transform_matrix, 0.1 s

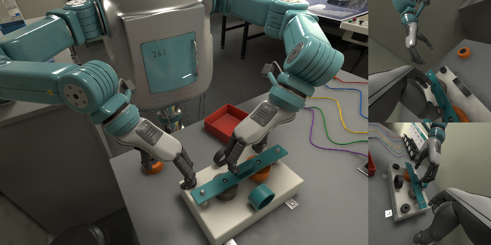R 537 -185 160, 0 0 -100, 76 64 0, 74, tips 15 2 125, 21 91 125, 4 91 125. L 573 -12 153, 0 0 -100, -13 99 1, 61, tips 15 -9 124, 21 -85 125, 4 -86 125. Base. Camera 796 -241 523, -70 28 -66, 42 91 -6
right matrix: -0.645 0.765 0.000 0.537 0.765 0.645 -0.002 -0.185 -0.002 -0.001 -1.000 0.160; gripper: 0.074; thumb: 0.015 0.002 0.125; index: 0.021 0.091 0.125; middle: 0.004 0.091 0.125
left matrix: -0.991 -0.132 -0.004 0.573 -0.132 0.991 0.005 -0.012 0.003 0.005 -1.000 0.153; gripper: 0.061; thumb: 0.015 -0.009 0.124; index: 0.021 -0.085 0.125; middle: 0.004 -0.086 0.125
base: 0.000 0.000 0.000

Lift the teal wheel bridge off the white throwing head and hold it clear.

right matrix: -0.393 0.920 0.000 0.540 0.920 0.393 -0.002 -0.202 -0.002 -0.001 -1.000 0.163; thumb: 0.016 0.002 0.125
left matrix: -0.991 -0.134 0.003 0.575 -0.134 0.991 0.004 -0.014 -0.003 0.003 -1.000 0.153; gripper: 0.062
